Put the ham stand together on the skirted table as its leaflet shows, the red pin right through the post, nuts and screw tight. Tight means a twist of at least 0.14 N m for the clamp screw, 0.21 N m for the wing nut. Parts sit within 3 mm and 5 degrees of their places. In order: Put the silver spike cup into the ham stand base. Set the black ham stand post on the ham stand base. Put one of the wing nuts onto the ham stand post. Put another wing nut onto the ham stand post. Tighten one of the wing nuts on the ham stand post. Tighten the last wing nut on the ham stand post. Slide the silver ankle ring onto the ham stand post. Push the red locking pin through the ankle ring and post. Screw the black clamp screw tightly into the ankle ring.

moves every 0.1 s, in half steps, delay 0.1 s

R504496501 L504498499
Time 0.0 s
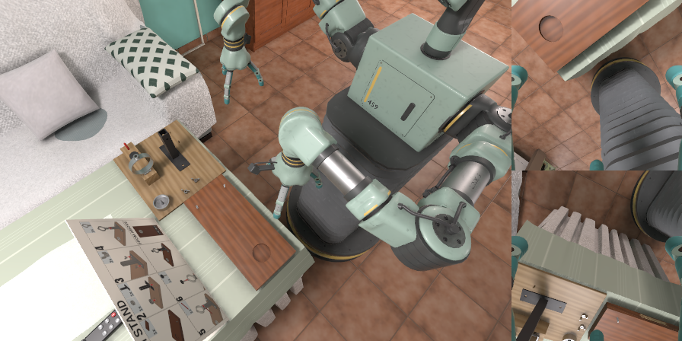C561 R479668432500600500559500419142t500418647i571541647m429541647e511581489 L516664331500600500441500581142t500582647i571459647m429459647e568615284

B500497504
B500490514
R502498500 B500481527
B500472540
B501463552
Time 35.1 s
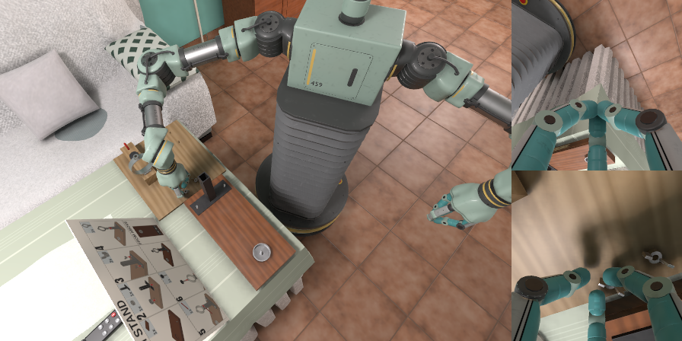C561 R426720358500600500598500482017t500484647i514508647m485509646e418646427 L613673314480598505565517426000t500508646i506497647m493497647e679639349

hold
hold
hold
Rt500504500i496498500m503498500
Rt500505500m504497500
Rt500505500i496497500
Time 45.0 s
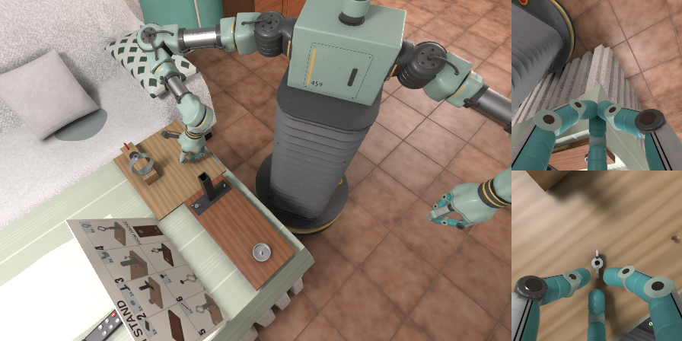C561 R431717390466594498542517589017t500484646i514508646m486508647e416639448 L613673314480598505565517426000t500508647i507497647m493497646e679639349

R500526502
R500520502
R501512502 Lt500497498m504503497
R501504502
hold
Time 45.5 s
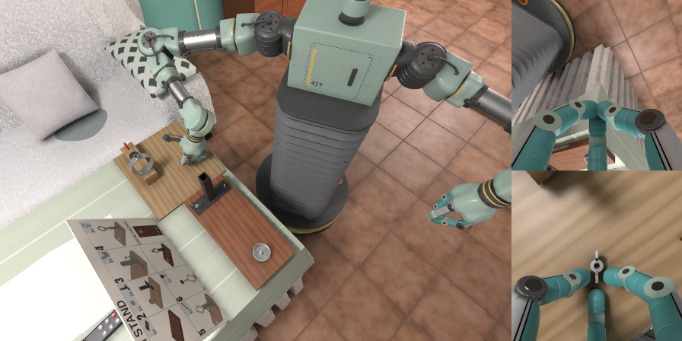C561 R430722390465594498541517590017t500484646i514508646m486508647e416641446 L613673314480598505565517426000t500508646i507497647m493497646e679639349

Lm504503498
hold
Rt500503500i497498500m504498500
Rt500504500
Ri496498500m505498500
Rt500504500i496498500m505497499
Rt500504501i496498501m505497500
Rt500504500i496497500m504497500
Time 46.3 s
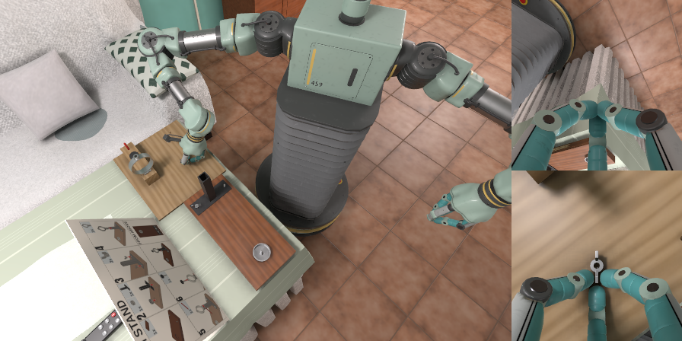C561 R430722390465594498541517590007t500488646i510506646m491506647e416641446 L613673314480598505565517426000t500508646i506497646m493497647e679639349

Rt500505500i496497500m504498500
Rt500502499i498498498m502499499
Rt500505497i494496496m505497496
Rt500508495i490494493m509494493
hold
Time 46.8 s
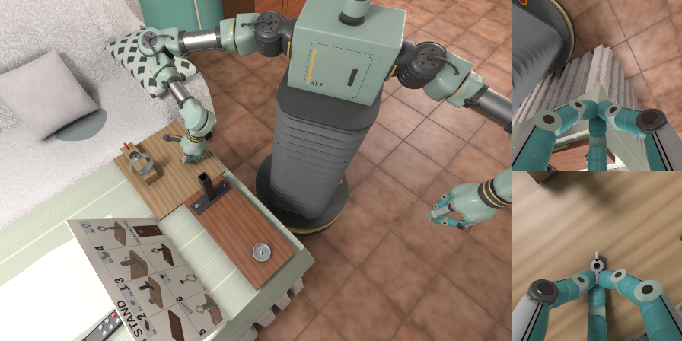C561 R430722390465594498541517590001t500491647i508505647m494504647e416641446 L613673314480598505565517426000t500508646i506497646m493497647e679639349

Ri491493494m507496496
Rt500505497i493494495m504498498
Rt500504498i494495497m502499499
hold
Ri494494497m503499499
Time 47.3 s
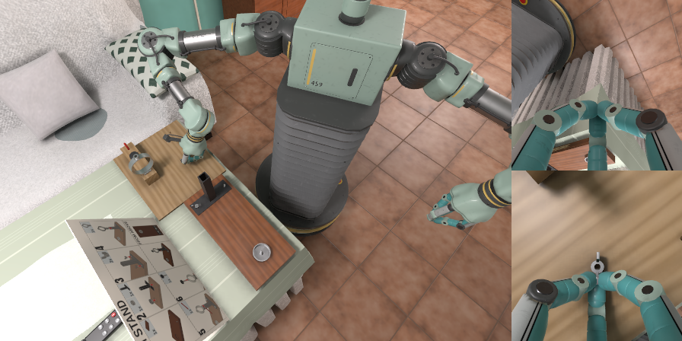C561 R430722390465594498541517590000t500492646i507505646m496502645e416641446 L613673314480598505565517426000t500508646i506497646m493497647e679639349

Rt500505498i494494496 Lm505504498
R512484493500498500500
R532460479500494500500 Lm505504497
R562446458500486500500e500492434
R594446437500478500500
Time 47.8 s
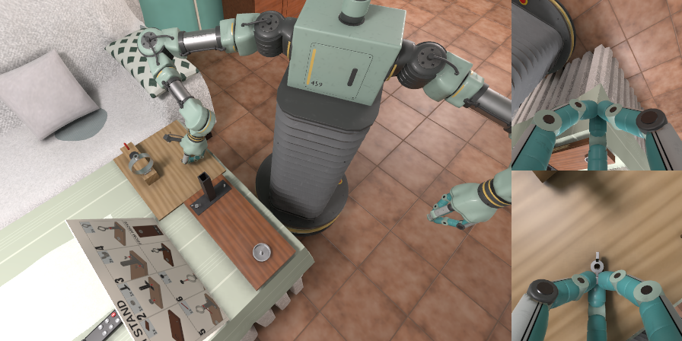C561 R432720389465594498540517590000t500492646i507505647m496502645e416641445 L613673314480598505565517426000t500509646i507497646m493498647e679639349

R617454420500472502500
R630458411500470502500
R632464412500470502500e542496327
R626468417500472502500i495493496e554474326 Lm504503497
R609480429500476502500e557466347
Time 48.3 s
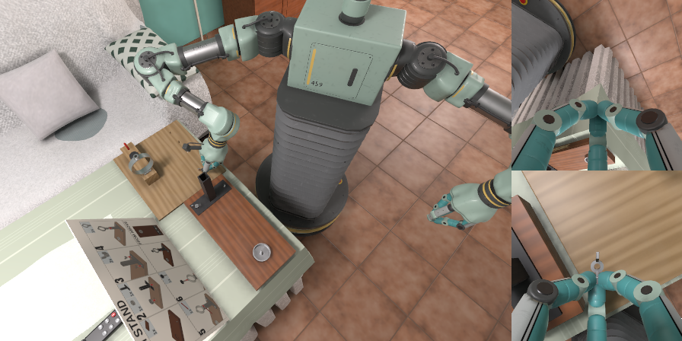C561 R454711373466594491523517596000t500492646i507505647m496502645e419641419 L613674314480598505565517426000t500509646i507497646m494498647e679639349

R586496445500482502500e553478381
R557506463500488500500e540492423
R532506481e525496457
Re511496482
Li495503498
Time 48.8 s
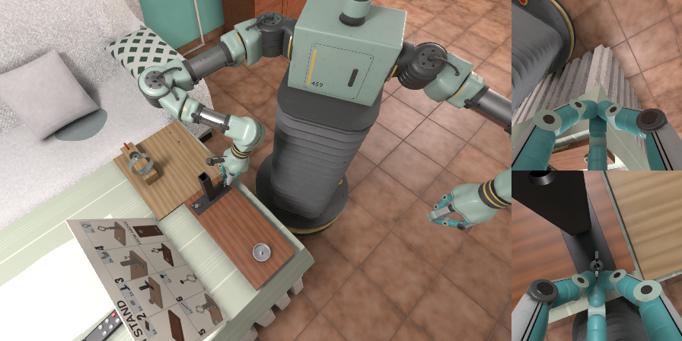C561 R470710361466593487511517598000t500492646i507504647m496502645e428637396 L613674314480598505565517426000t500509646i507497646m493498646e679639349

hold
hold
R500500502
R499502504 Li495503497
R499504506500500498500
R499506506
